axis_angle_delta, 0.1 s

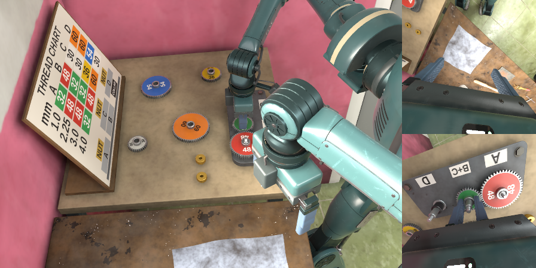R 252 -393 43, 0 -1 -100, 46 89 -1, 23. L 416 12 349, 0 0 -100, 0 100 0, 110. Base. Camera 665 317 979, -24 -59 -77, -89 45 -7

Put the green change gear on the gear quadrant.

right position: 0.0 0.0 -0.1; gripper: 4.0
left position: 0.0 0.0 0.0
